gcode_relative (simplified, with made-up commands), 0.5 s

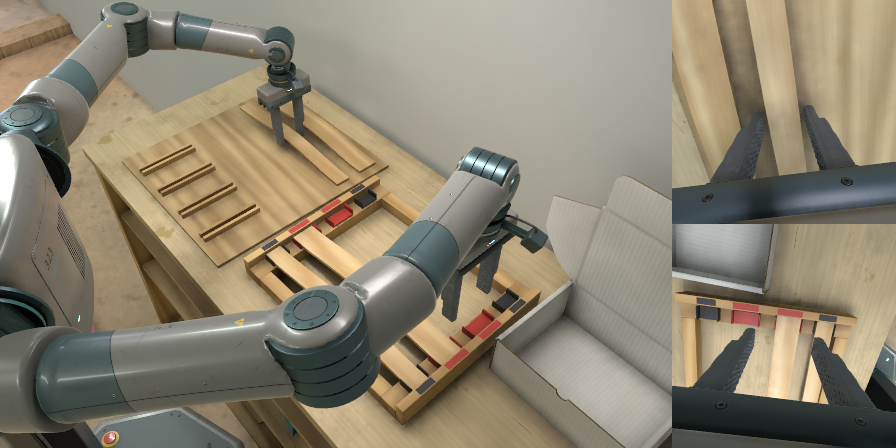R 738 -150 209, 0 -1 -100, -89 -46 0, 72. L 555 587 29, 0 0 -100, -90 -44 0, 50. Base. Camera 432 -721 1033, 12 69 -72, 97 -22 -5

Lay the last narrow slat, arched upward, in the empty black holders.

T2 G91 G1 X0.2 Y-0.4 Z13.0 A-0.1 B0.1 C0.0 S27.3
